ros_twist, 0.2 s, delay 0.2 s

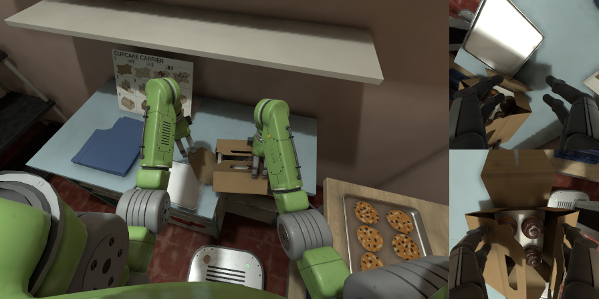R 477 -67 128, 0 0 -100, -100 -8 0, 121, tips 18 -69 147, 18 69 147, -18 69 147, -18 -70 147. L 488 216 160, 2 -7 -100, 86 52 -2, 70, tips 18 43 147, 18 -42 147, -18 -43 147, -18 42 146. Base. Head 8 57. Camera 102 10 759, 54 8 -84, 14 -99 0

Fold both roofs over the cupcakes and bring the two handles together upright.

right_twist: {linear: {x: 0.005, y: 0.000, z: 0.011}, angular: {x: 0.00, y: 0.00, z: 0.00}}
right_gripper: {position: 0.117}
right_thumb: {thumb_x: 0.000, thumb_y: -0.034, thumb_z: -0.011}
right_index: {index_x: 0.000, index_y: 0.042, index_z: -0.017}
right_middle: {middle_x: 0.000, middle_y: 0.051, middle_z: -0.017}
right_ring: {ring_x: 0.000, ring_y: -0.040, ring_z: -0.018}
left_twist: {linear: {x: 0.026, y: -0.077, z: 0.002}, angular: {x: -0.07, y: -0.04, z: -0.65}}
left_gripper: {position: 0.070}
left_thumb: {thumb_x: 0.000, thumb_y: 0.000, thumb_z: 0.000}
left_index: {index_x: 0.000, index_y: 0.000, index_z: 0.000}
left_middle: {middle_x: 0.000, middle_y: 0.000, middle_z: 0.000}
left_ring: {ring_x: 0.000, ring_y: 0.000, ring_z: 0.000}
cmd_vel: {linear: {x: 0.000, y: 0.000}, angular: {z: 0.00}}
head: {pan: 0.00, tilt: 0.00}
